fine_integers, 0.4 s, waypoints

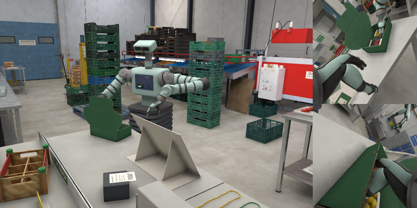R 470 -44 20, 26 5 -96, 0 100 5, 81, tips 13 -10 103, 18 88 104, 3 83 106. L 379 291 165, 0 1 -100, -82 58 1, 58, tips 13 -4 105, 18 -75 105, 4 -74 105. Base. Camera 1759 1187 655, -82 -52 -24, -54 84 1
47048,-4431,1993,116,28790,684,8060,1262,-975,10299,1768,8784,10382,335,8335,10577,37852,29098,16456,-14370,27841,191,5818,1250,-378,10474,1750,-7466,10512,373,-7446,10517,0,0,0

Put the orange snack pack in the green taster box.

47061,-4425,1953,119,28785,683,8044,1261,-1383,10212,1761,9101,10302,333,8741,10603,37856,29114,16458,-14364,27832,201,5890,1259,-350,10472,1753,-7466,10494,377,-7428,10515,1,-1,-5
